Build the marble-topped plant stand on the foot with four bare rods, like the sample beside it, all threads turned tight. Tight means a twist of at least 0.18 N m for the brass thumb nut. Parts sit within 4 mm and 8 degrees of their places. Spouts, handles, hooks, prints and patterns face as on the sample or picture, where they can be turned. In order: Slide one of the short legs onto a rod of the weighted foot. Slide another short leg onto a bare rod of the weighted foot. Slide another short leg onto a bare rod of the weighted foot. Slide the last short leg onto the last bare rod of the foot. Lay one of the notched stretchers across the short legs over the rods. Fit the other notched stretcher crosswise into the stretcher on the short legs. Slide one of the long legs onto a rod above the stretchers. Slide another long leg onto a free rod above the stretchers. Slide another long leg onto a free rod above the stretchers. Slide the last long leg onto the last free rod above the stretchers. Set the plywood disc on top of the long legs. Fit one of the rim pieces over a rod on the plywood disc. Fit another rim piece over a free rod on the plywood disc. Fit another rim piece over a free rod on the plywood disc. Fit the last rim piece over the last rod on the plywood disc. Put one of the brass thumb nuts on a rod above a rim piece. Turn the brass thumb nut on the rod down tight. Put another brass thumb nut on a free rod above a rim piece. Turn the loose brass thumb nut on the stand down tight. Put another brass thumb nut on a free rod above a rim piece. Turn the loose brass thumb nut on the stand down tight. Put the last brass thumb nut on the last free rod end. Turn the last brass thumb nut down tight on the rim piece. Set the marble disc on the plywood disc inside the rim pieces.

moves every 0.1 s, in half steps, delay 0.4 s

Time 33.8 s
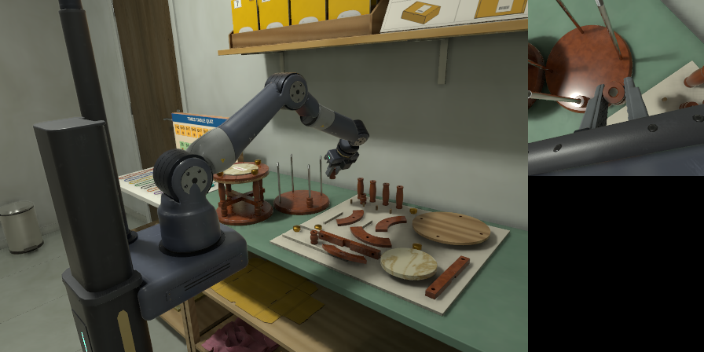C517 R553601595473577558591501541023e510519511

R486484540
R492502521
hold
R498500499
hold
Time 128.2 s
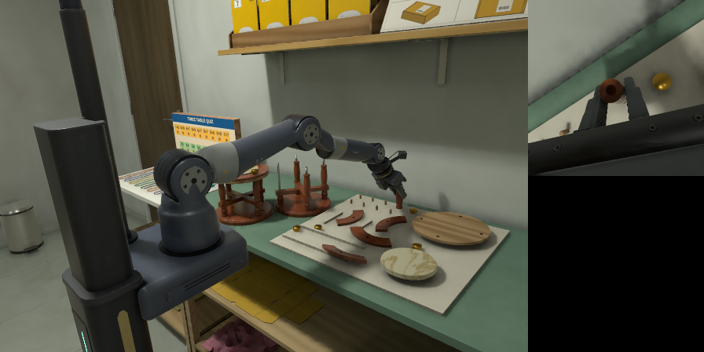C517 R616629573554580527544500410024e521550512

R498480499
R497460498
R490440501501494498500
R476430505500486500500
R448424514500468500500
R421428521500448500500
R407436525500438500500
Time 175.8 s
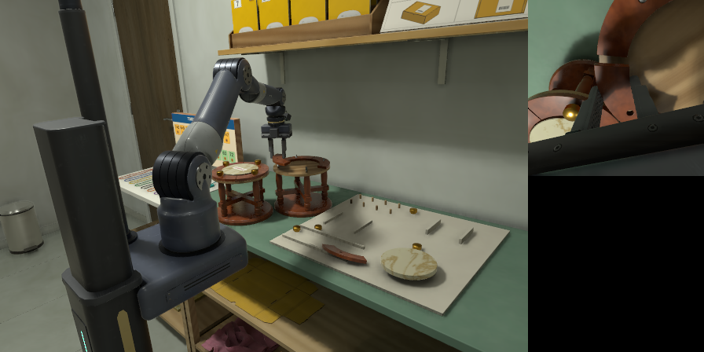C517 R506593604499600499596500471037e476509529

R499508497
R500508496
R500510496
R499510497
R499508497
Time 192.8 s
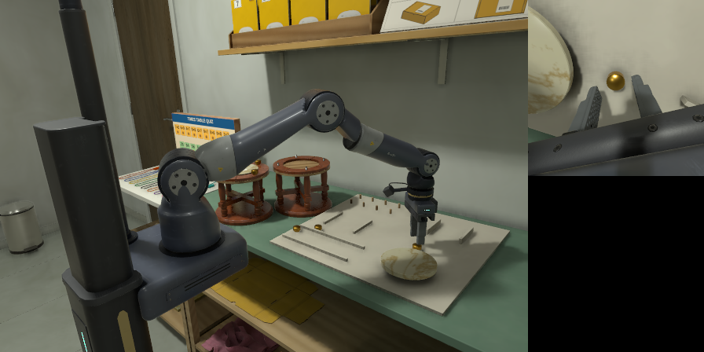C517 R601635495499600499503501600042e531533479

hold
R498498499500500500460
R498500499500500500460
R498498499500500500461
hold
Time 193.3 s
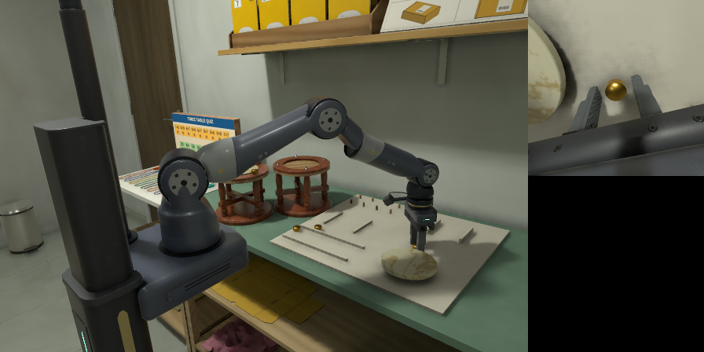C517 R601639495500600500503500600042e532535479

hold
R497498501
hold
hold
hold
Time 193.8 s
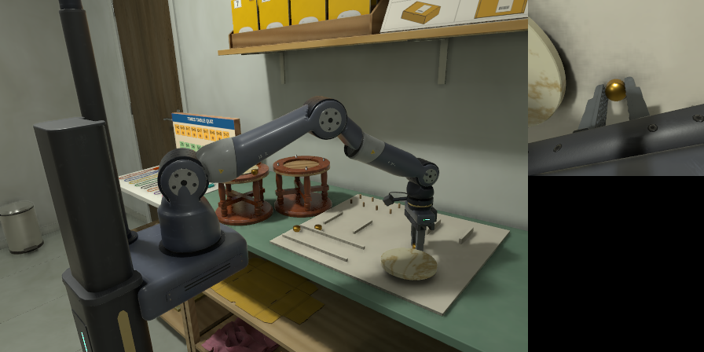C517 R601640495499600500503500600025e532535479

R498482499
R497462501
R486436513500498500500
R470416529500494500500
R449408549500492500500
R432412565500490500500
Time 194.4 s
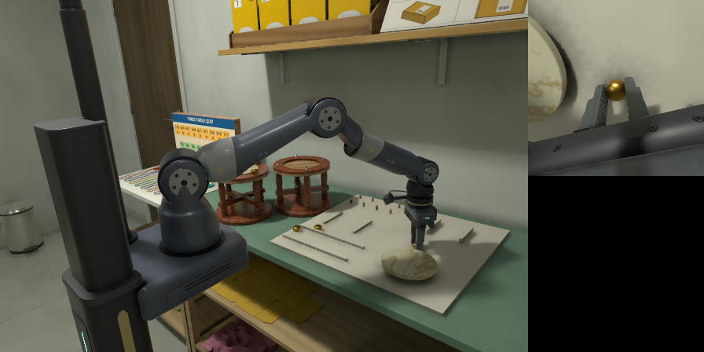C517 R601636496499600500503500600024e531532479

R423424578500488500500
R421434581499486502500
R416440585499486502500
R414448584502486501500
R413452586502484501500
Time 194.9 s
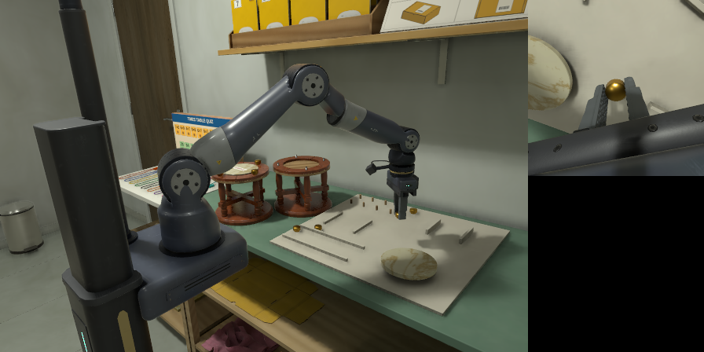C517 R587614510500600500495500600024e519511485

R413456586500484500500
R411458590500486500500
R411462590502486501500
R411466590502484501500
R412468588500484500500
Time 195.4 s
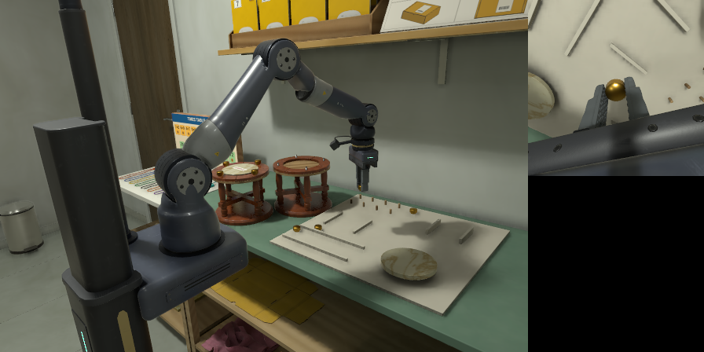C517 R564601533500600499481501598024e503498495

R409470589500486500500
R408474590501486503500
R410478591501484503500
R410480591502484501500
R410486591500484500500
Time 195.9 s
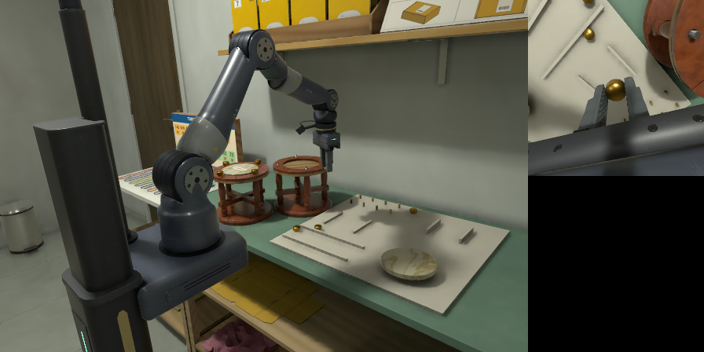C517 R540592558501600499468501595024e489492504

R409494589500484500500
R418506582502486501500
R428514572502488501500
R455520546502492501500
R476522521
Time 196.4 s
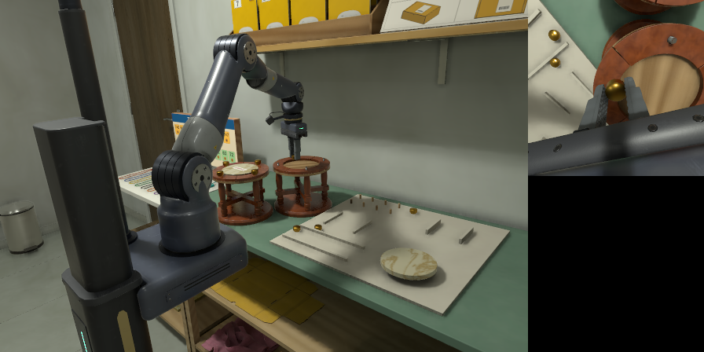C517 R513588585500600499453501588024e478495516

R493514505
R498504499
hold
hold
hold
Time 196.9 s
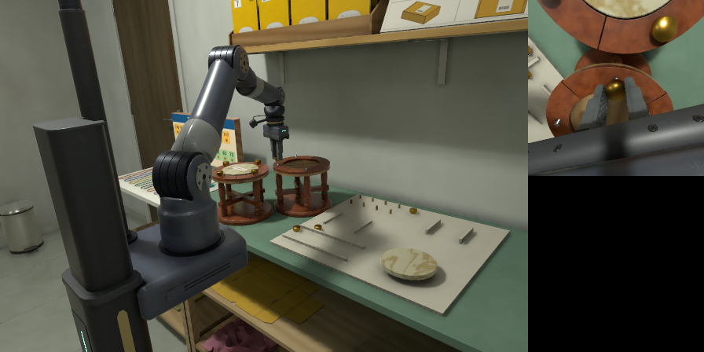C517 R505593594500600499449500586024e474501523

hold
R503498495
R504498493
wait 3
R499500497
R498502499
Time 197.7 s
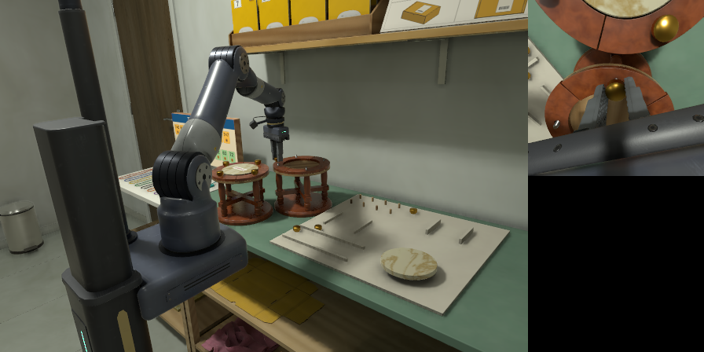C517 R505593594500600499449500586024e474500523

R500506500
R501508498
R499510497
R499510497
R499508497
hold
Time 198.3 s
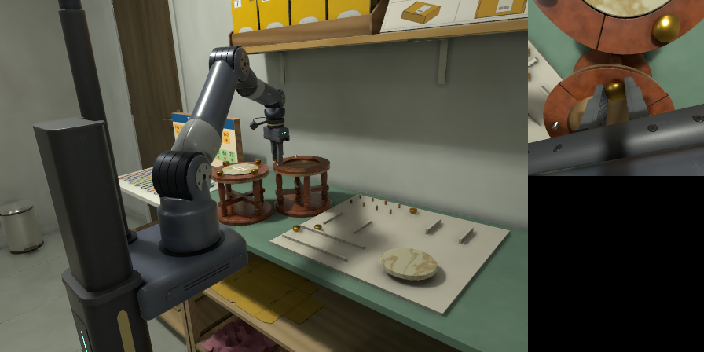C517 R505595594500600499449500586024e475501523

R499498497
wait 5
R500498496500546500500
R500498496500592500500
R500498496500608500500
R500498496500610500500
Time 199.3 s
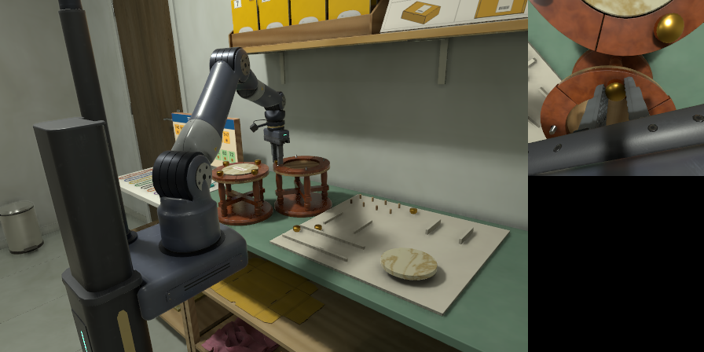C517 R505596594500600499449500586024e475502524

R500498496500612500500
R500498496500610500500
R500498496500610500500
R500498496500612500500
R500498496500612500500
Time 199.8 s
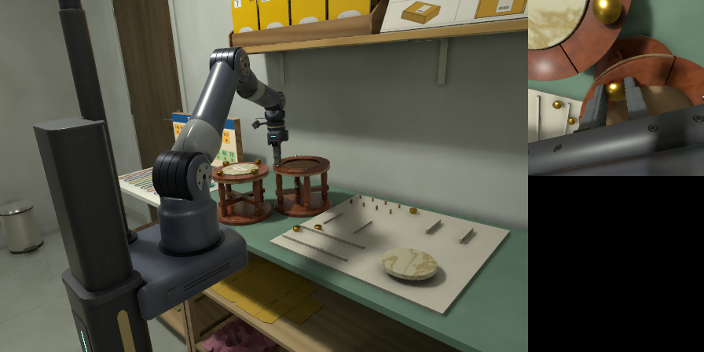C517 R505596594500600500549501587024e475502524

R500498496500612500500
R500498496500610500500
R500498496500612500500
R500498496500612500500
R500498496500612500500
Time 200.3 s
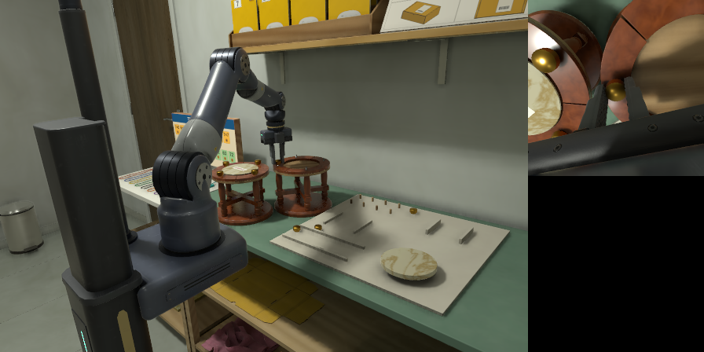C517 R505596594500600499599500512024e475502524

R500498496500612500500
R500498496500612500500
R500498496500612500500
R499498497500612500500
R499498497500612500500
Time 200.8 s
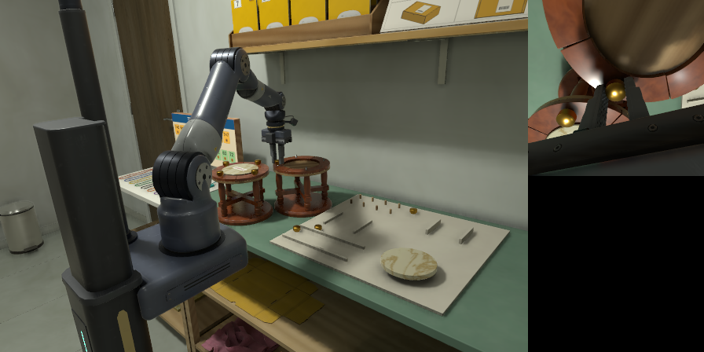C517 R505596594500600499561500421024e475502524

R499498497500612500500
R499498497500612500500
R499498497500612500500
R499498497500612500500
R499498497500612500500
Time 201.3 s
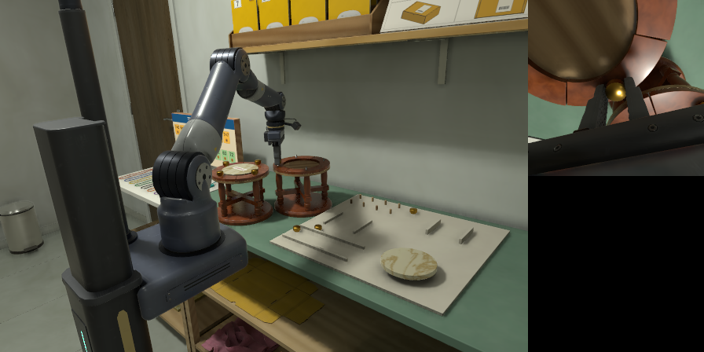C517 R505596594500600499463499407024e475502524

R499498497500612500500
R499498497500604500500
R499498497500574500500
R499498497500538500511
R499498497500514500500
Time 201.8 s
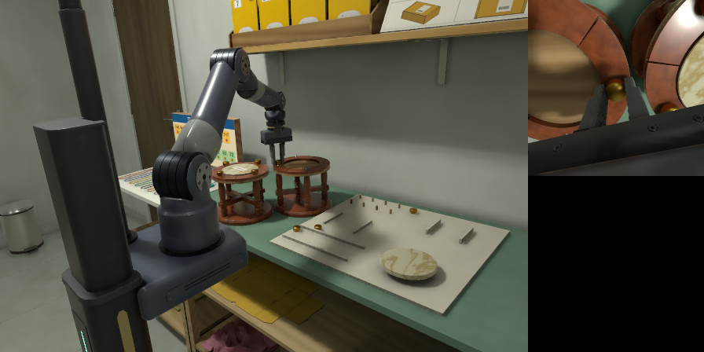C517 R505596594500600499401500485024e475502524

hold
hold
hold
hold
R500498496500450500500
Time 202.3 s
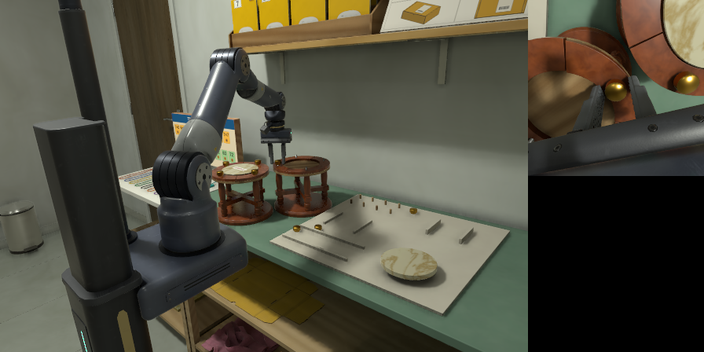C517 R505596594500600499402500521035e475502524

R500498496500402500500
R499498497500382500500
R501498498500380500500
R501498498500380500500
R499498497502380501500
R499496497502380501500
R500496496500380500500
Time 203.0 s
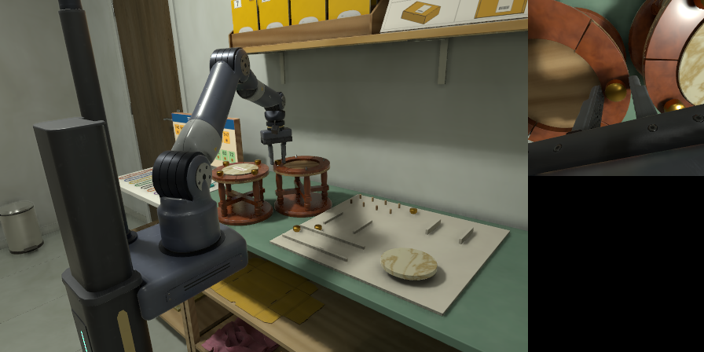C517 R505596594500600499411499454035e475502524

R500498496500380500500
R499498497500378500500
R499498497500380500500
R499498497500380500500
R499498497500380500500
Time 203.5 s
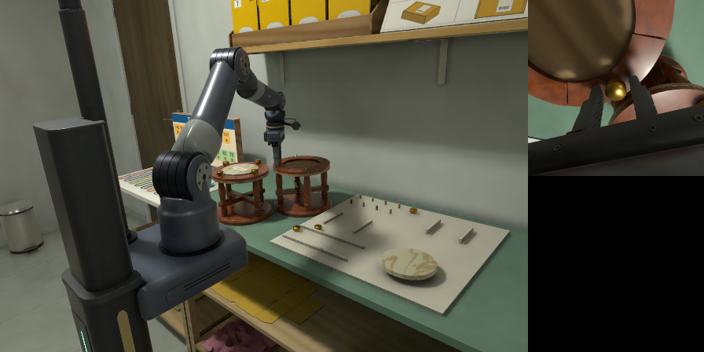C517 R505596594500600499502499400035e475502524

R501498498500380500500
R502498497500382500500
R500498496500382500500
R499498497500380500500
R499498497500380500500
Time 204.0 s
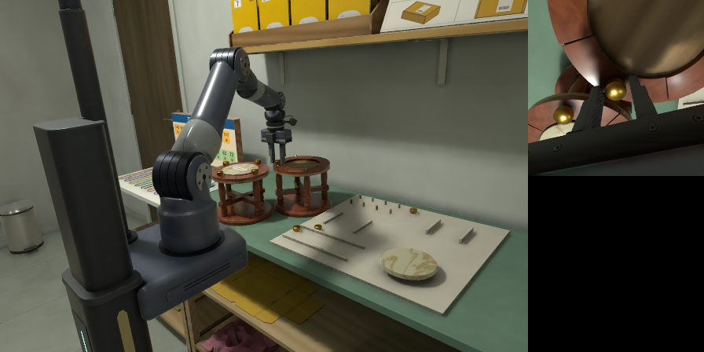C517 R505596594500600499591500459035e475502524

R499498497500378500500
R499498497501378498500
R499498497501380498500
R499498497500382500500
R502498497500380500500
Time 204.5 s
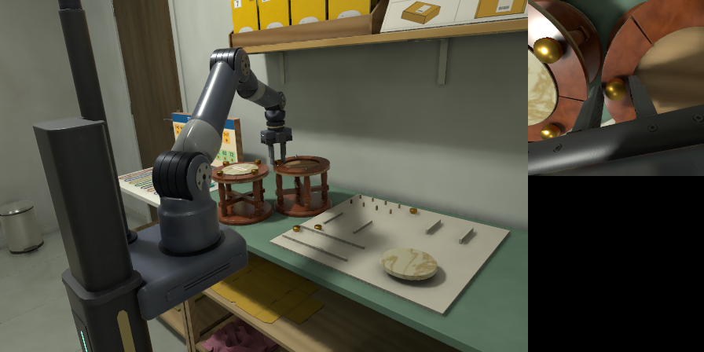C517 R505596594500600499570501572035e475502524

R502498497500378500500
R499496497500380500500
R499498497500388500465
R499498497500422500500
R499498497500460500500
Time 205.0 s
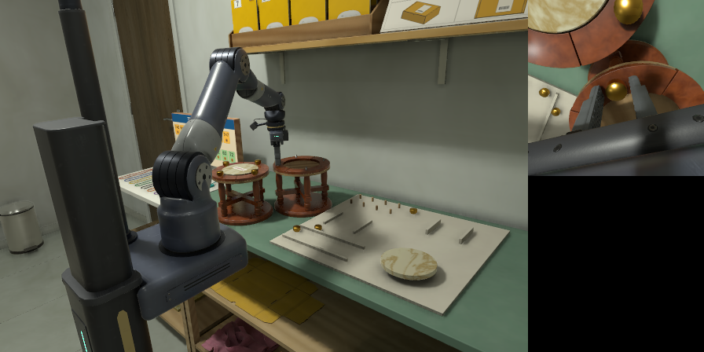C517 R505596594500600499476501597035e475502524

R500498496500486500500
hold
R500498496500500500500
hold
R500498496500508500500
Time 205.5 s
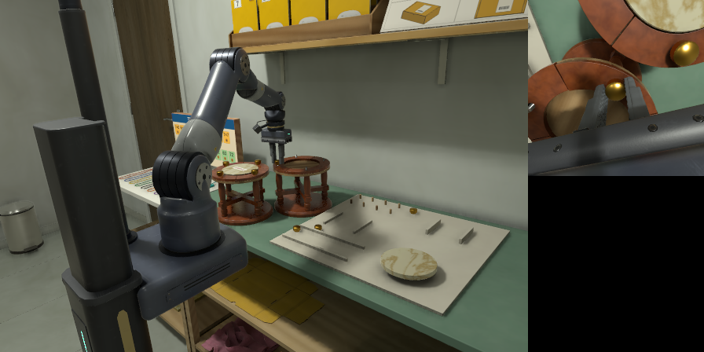C517 R505596594500600499418500558024e475502524

R500498496500550500500
R500498496500594500500
R500498496500616500500
R500498496500620500500
R500498496500620500500
R500498496500620500500
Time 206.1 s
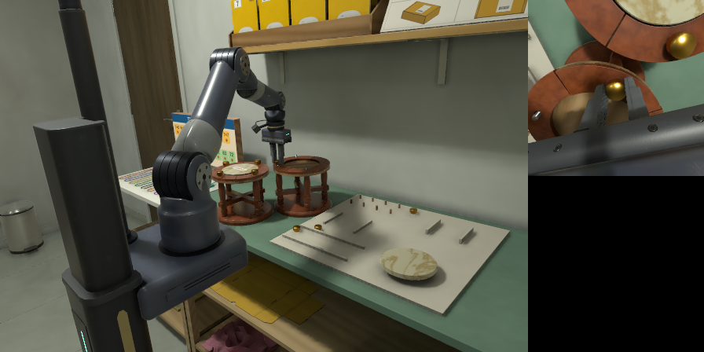C517 R505596594500600499443500582024e475502524

R500498496500622500500
R500498496500622500500
R500498496500620500500
R500498496500620500500
R500498496500622500500
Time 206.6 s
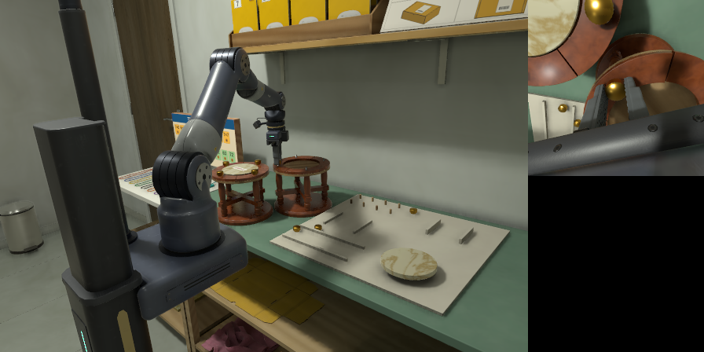C517 R505596594500600499559501581024e475502524

R500498496500622500500
R500498496500622500500
R500498496500622500500
R500498496500620500500
R500498496500622500500
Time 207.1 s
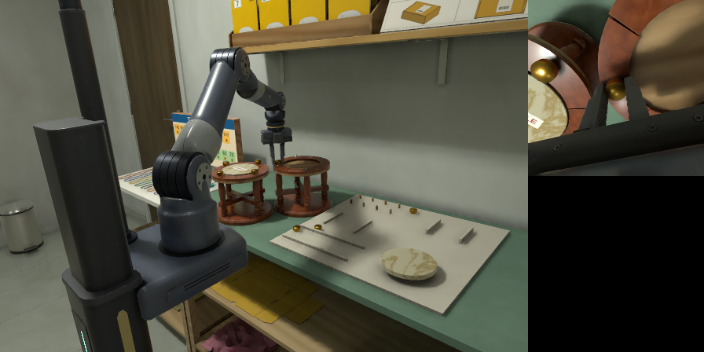C517 R505596594500600499600500494024e475502524

R500498496500620500500
R500498496500622500500
R500498496500622500500
R500498496500620500500
R500498496500620500500
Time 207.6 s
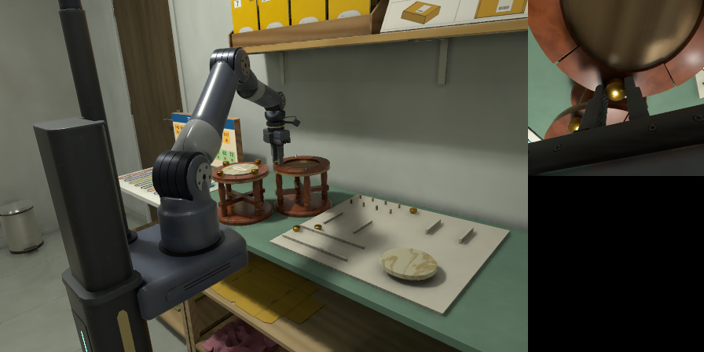C517 R505596594500600499538500408024e475502524

R500498496500620500500
R500498496500620500500
R500498496500620500500
R500498496500622500500
R500498496500614500500
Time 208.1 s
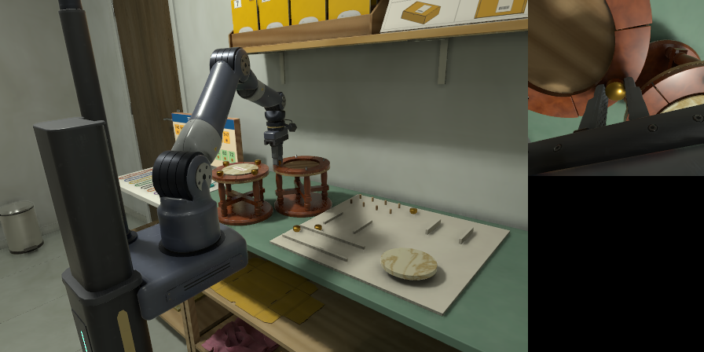C517 R505596594500600500433499426024e475502524

R500498496500580500500
R500498496500540500511
R500498496500516500500
hold
hold
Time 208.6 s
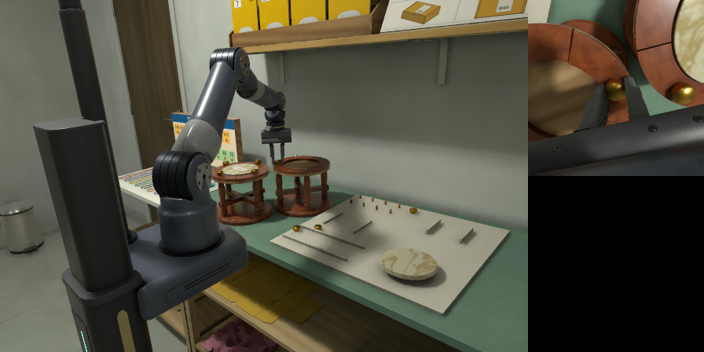C517 R505596594500600499402500518025e475502524

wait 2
R499498497500450500500
R499498497500400500500
R499498497500380500500
R501498498500380500500
R501498498500382500500
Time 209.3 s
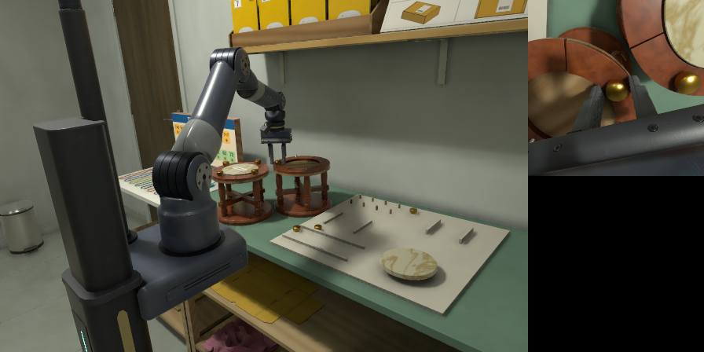C517 R505596594500600499400500508035e475502524

R499498497500380500500
R499498497500380500500
R499498497500378500500
R500498496500380500500
R500498496500380500500
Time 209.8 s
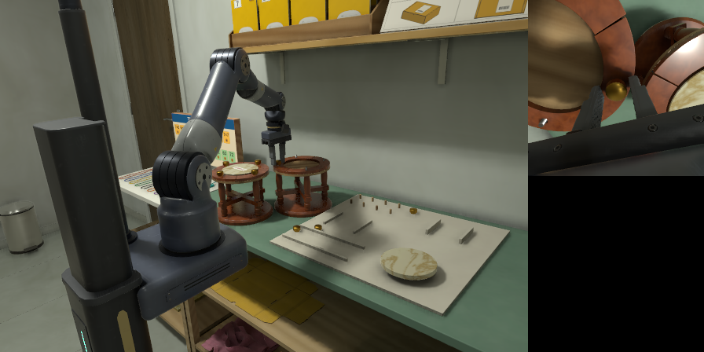C517 R505596594500600499439499421035e475502524

R499498497500380500500
R499498497500380500500
R499498497500380500500
R501498498500380500500
R501498498500380500500
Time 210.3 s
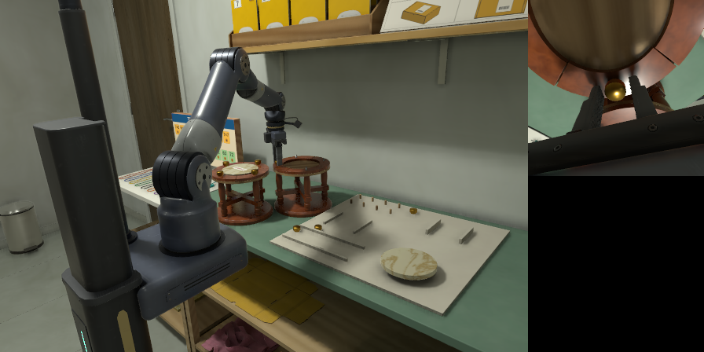C517 R505596594500600500555500416035e475502524

R500498496500380500500
R500498496500378500500
R499498497500380500500
R499498497500380500500
R499498497500380500500
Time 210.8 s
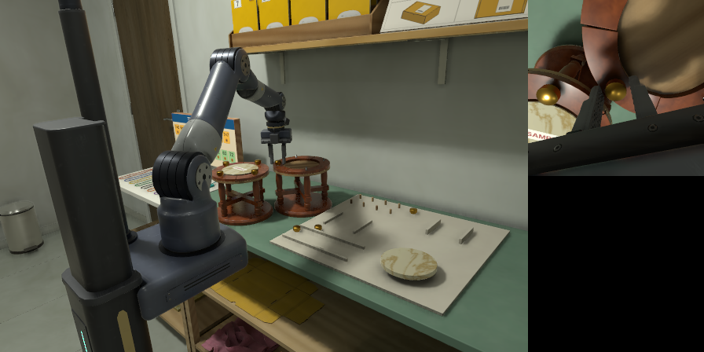C517 R505596594500600500600500502035e475502524

R499498497501380498500
R499498497501380498500
R499496497500380500500
R501498498500380500500
R501498498500382500500
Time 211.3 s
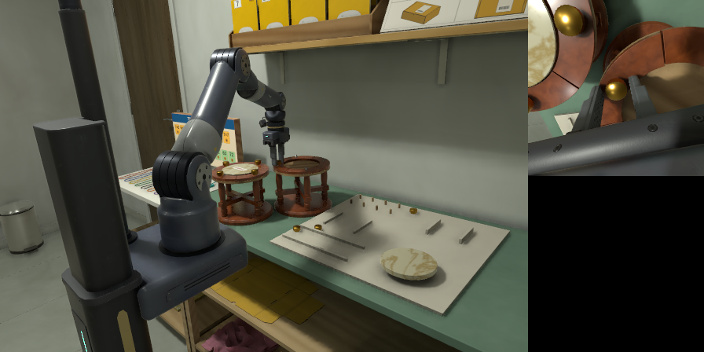C517 R505596594500600499542501591035e475502524

R500498496500388500465
R500498496500420500500
R499498497500460500500
hold
hold
